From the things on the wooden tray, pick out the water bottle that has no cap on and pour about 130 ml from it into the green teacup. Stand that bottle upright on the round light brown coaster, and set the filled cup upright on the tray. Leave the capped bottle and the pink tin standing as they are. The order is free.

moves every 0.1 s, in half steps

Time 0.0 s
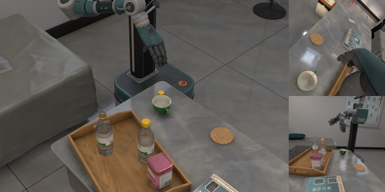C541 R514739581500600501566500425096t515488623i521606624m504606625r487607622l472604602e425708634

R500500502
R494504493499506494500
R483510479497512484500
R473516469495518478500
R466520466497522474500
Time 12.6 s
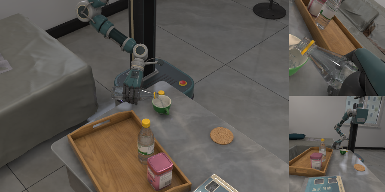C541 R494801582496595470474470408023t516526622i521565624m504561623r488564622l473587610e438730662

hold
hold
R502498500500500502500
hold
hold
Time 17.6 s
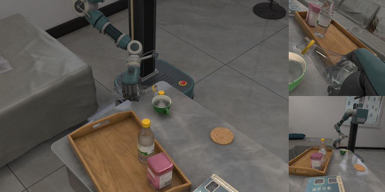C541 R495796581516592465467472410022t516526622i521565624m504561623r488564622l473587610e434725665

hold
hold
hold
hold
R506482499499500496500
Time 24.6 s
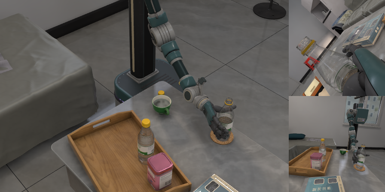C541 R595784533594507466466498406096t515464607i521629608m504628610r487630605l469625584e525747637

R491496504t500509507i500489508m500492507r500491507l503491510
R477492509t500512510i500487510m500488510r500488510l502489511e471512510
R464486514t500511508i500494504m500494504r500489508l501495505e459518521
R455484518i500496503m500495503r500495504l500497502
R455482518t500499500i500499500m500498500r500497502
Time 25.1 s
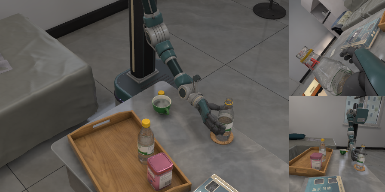C541 R588782536594508465465498406096t515478618i521617617m504618619r487617616l472613596e517751642

R457484517t500492495m500499501
R459484519504502507500t500498498i500498501m500499501
R459484521512508516500t500504502
R458484525519510521500t500508504i500499500m500499500
R455488528521512524500t500500499i500501500
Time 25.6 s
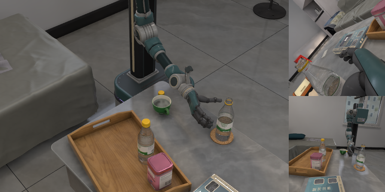C541 R576779541590520462461502408096t515478618i521614618m504616620r487615617l473610598e503754651

R453490530522512526500t500501500i500500501e411500503
R456490532522512528500t500504501i499500500m500499500e402494482
R456492532522514528500t500499500i500499501m500500501e410488470
R456494532524514526500t500500501i500499501m500501500e429486472
R456496532524512526500t500505502i500495502m500498500
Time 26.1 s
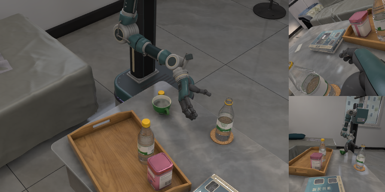C541 R564777548578547458449509415096t515479618i521615619m504615620r487615617l473610598e480752648

R456498534522512528500t500501500i500499500m500499500
R456498532522512528500i500501499
R456500532524512528500i500503499
R455500530524512528500m500501500
R455500530524512528500t500499500
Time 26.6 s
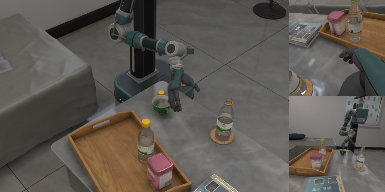C541 R549778558556575464435512425096t515480618i521615619m504615620r487615617l473610598e476751648

R457500530524512526500
R457502530522512526500
R457504530522512528500
R457506530524512528500
R457508530524512528500
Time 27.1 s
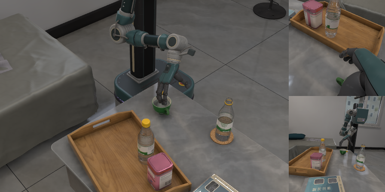C541 R536779567531592477424510436096t515479618i521615619m504615620r487615617l473610598e478751647

R457508530524512528500
R459512527522512528500e527506502
R461516527522512528500e537508513
R470520523520512524500e532506506
R479524517516510519500
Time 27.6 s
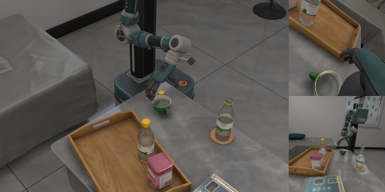C541 R524783575506600495415502447096t515479618i521615619m504615620r487615617l473610598e485753647

R488518509511506512500
hold
hold
R501514504
R499530504
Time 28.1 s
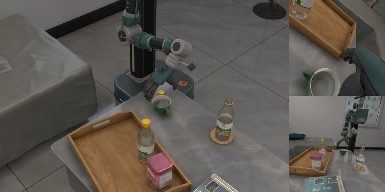C541 R522786576500600499414500449096t515479618i521615619m504615620r487615617l473610598e486753647

R499540504
R501540504
R500538502
R500532502
R500526502
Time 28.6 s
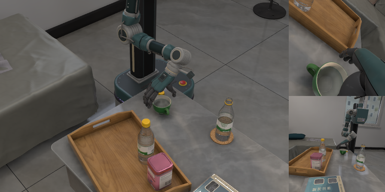C541 R522797576500600500414500449096t515479618i521615619m504615620r487615617l473610598e486753649

R500520502
hold
hold
hold
Rt500506504i500494504m500495504r500494503l500491506
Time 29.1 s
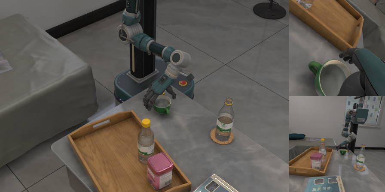C541 R522800576500600499414500449096t515479618i521615619m504615620r487615617l473610598e486753650

Rt500512506i500488506m500489505r500489505l500486508
Rt500514505i500485505m500487504r500488504
Rt500514503i500486503m500488502r500490502l500492504
Ri500491501m500490501r500490500l500500501
Rt500503500i500490500m500488500r500488500l500496502
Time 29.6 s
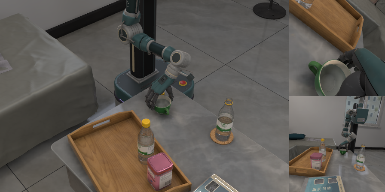C541 R522800576500600499414500449086t515496624i521596626m504598625r487599621l472596607e486753650

Rt500489497i500494500m500488500r500488500
Rt500506501i500501500m500502500r500497500l500499501
Rt500516502i500498501m500504500
R500500502t501528502i500491501m500499500r500501500l500499500
Rt501523501i500487501m500495500r500498500
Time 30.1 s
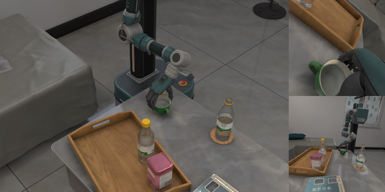C541 R523800576500600499414500449079t515500625i521595626m504594625r487591621l473591609e486753650

Rt501520500i499485501m500495500
hold
Rl499503499
hold
hold
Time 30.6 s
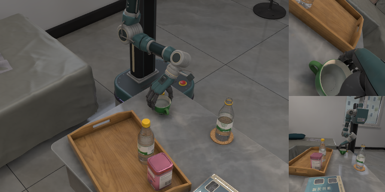C541 R523800576500600499414500449078t515501625i521594625m504593625r487589621l473588609e486753650

hold
hold
R498486500
R498470498500502500500
R490458490500506500500
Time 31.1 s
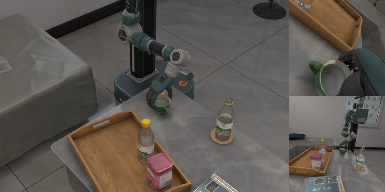C541 R522798576500600500414500449078t515501625i521594625m504593626r487589621l473588609e486753649

R477450478500508500500
R459450462500512500500e489494466
R448454448500514500500e489494459
R438462440500516500500e507498468
R433470434500516500500e514498468
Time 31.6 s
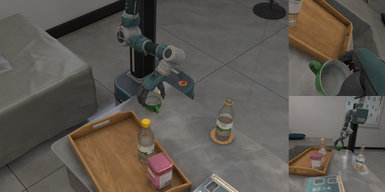C541 R510786565500600500408500460078t515501625i521594625m504593625r487589621l473589609e486752641

R431476433498516500500e520496467
R428480431498518500500e527494464
R428486431498518500500e532492458
R428492429498516500500e533490452
R428498431498516500500e534486448
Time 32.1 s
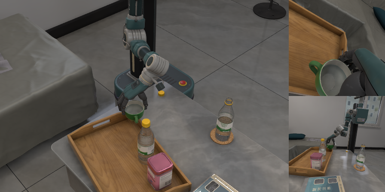C541 R491782545501600500403501475078t515501625i521594625m504593625r487589621l473589609e493750631

R431500435498516502500e539480445
R436504438498516502500e539476443
R441510443498514500500e530474440
R448514448498512500500e510472443
R454514455498512500500
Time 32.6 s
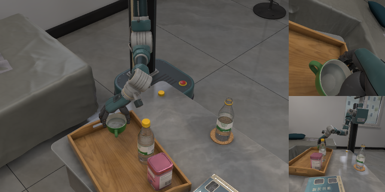C541 R474785529501600500401501488078t515501625i521594625m504593626r487589621l473589609e501744615

R459514460498510502500
R464516465498510502500
R471518471500508500500
R477520480500506500500
R485520487498506500500
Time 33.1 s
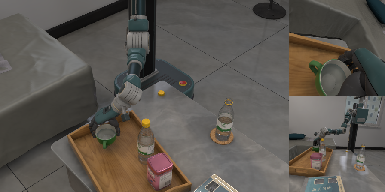C541 R464791519500600500400500497078t515501625i521594625m504593625r487589621l473589609e497737604

R492518493
R498510498498502500500
hold
hold
R500494502500500500500
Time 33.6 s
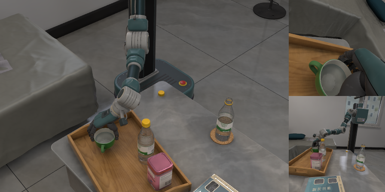C541 R463794518500600499400500499078t515501625i521594625m504593625r487589621l473589609e496735602

hold
hold
hold
hold
R500500502
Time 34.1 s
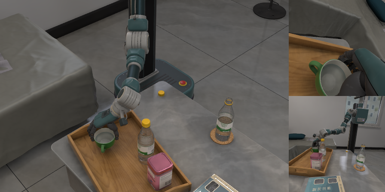C541 R463794518500600500400500499078t515501625i521594625m504593625r487589621l473589609e497735602

R500504502
R500506502
R500506502
R500506502
R498506502t500519501i499485501
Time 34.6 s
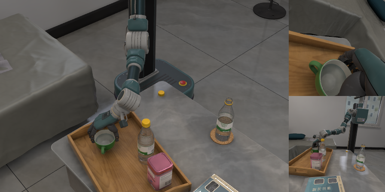C541 R463796518500600500400500499078t515501625i521594625m504593625r487589621l473589609e496735602

R500506502
R500506502
R500506502
R501496504
hold
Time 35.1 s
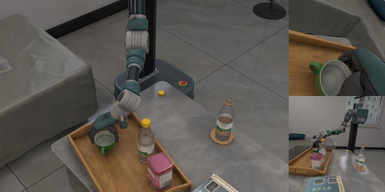C541 R463797518500600499400500499078t514501625i521594625m504593625r487589621l473589609e496735602

R500496502
hold
hold
hold
hold
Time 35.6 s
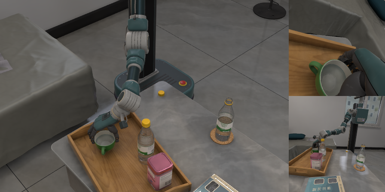C541 R463797518500600500400500499078t514501625i521594625m504593625r487589621l473589609e496735602

R500498502t501514501i500489501m501497500l500501500
Rt500505500i500496500m500499500
Rt500499500i500501500m500501500r500501500
Rt500499500r500502500l500501500
Rt500499500i500502500m500502500r500503500l500502499
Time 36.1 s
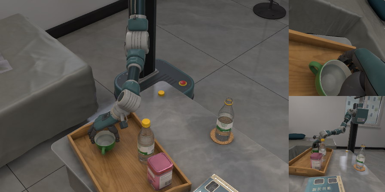C541 R463797518500600500400500499082t514498624i521595625m504594625r487590621l473591609e496735602

Rt500499500i500502500m500503500r500503500l500502499
Rt500495500i500506500m500507500r500507500l500507497
Rt501488498i500509499m500512500r500516500l499515493
Rt502486496i500509497m500512498r500516499l499516492
Rt501493498l498512493
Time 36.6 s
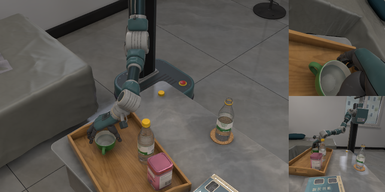C541 R463797518500600500400500499096t515486622i521605624m504606625r487606621l473601604e496735601

Rt500499499
Ri500502500
R500496502
R498482502l499504497
R498466502
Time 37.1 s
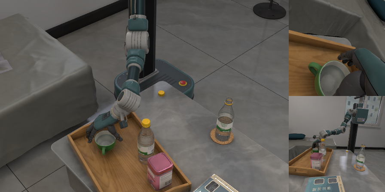C541 R463797518500600500400500499096t515485621i521609623m504609624r487610621l472604602e496735602

R500450502
R501440504
R500436508
R501440514
R504448520
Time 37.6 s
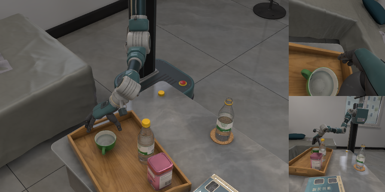C541 R463781519500600499400500499096t515485621i521609623m504609624r487610621l472605602e498736604

R505456522
R505464523e521506510
R505470522e522506508
R505482513e509502504
hold
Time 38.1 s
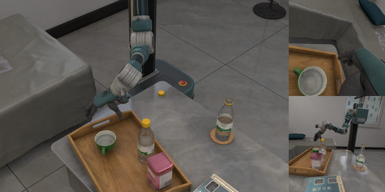C541 R465772524500600499400500499096t515485621i521609623m504609624r487610621l472605602e502739607

hold
hold
hold
hold
hold
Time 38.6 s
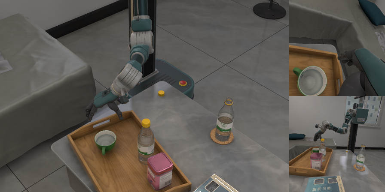C541 R465772524500600500400500499096t515485621i521609623m504609624r487610621l472605601e502738607

hold
hold
hold
hold
hold
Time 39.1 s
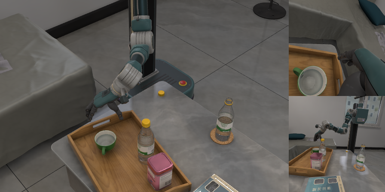C541 R465772524500600500400500499096t515485621i521609623m504609624r487610621l472606601e502738607

hold
hold
hold
hold
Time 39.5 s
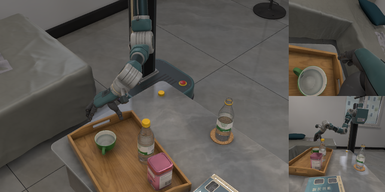C541 R465772524500600500400500499096t515485621i521609623m504609624r487610621l472606601e502738607

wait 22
Rl500501499
hold
Rl500502499
hold
hold
Rl500501499
hold
hold
Rl499503498
hold
hold
hold
hold
hold
Rl500501499
hold
hold
Rl499503498
hold
hold
hold
hold
hold
hold
hold
hold
hold
hold
hold
hold
hold
hold
Rl500501499
hold
hold
Rl499503498
hold
hold
hold
hold
hold
hold
hold
hold
hold
hold
hold
hold
hold
hold
Rl500501499
hold
hold
Rl499503498
hold
hold
hold
hold
hold
hold
hold
hold
hold
hold
hold
hold
hold
hold
Rl500501499
hold
hold
Rl499503498
hold
hold
hold
hold
hold
hold
hold
hold
hold
hold
hold
hold
hold
hold
Rl500501499
hold
hold
Rl499503498
hold
hold
hold
hold
hold
hold
hold
hold
hold
hold
hold
hold
hold
hold
Rl500501499
hold
hold
Rl499503498
done
